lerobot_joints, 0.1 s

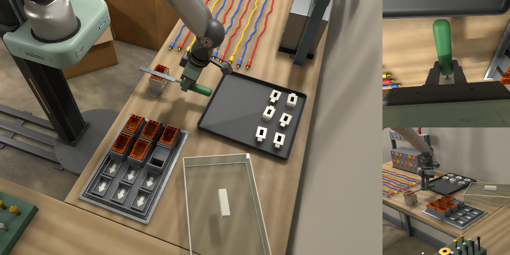R joints 9 44 8 95 -8 58 2, 532 -38 64, -28 -1 -96, 0 -100 1, 25. Torso joints 575. Base. Camera 774 -690 814, -19 54 -82, 94 35 2
{"j1.pos": 9.5, "j2.pos": 44.1, "j3.pos": 7.9, "j4.pos": 94.9, "j5.pos": -7.9, "j6.pos": 57.9, "j7.pos": 2.1, "grip.pos": 23, "t1.pos": 575.3, "forward.pos": 0.0, "left.pos": 0.0, "turn_left.pos": 0.0}

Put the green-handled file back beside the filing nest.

{"j1.pos": 9.4, "j2.pos": 42.3, "j3.pos": 7.9, "j4.pos": 97.9, "j5.pos": -7.7, "j6.pos": 55.4, "j7.pos": 2.8, "grip.pos": 18, "t1.pos": 575.4, "forward.pos": 0.0, "left.pos": 0.0, "turn_left.pos": 0.0}
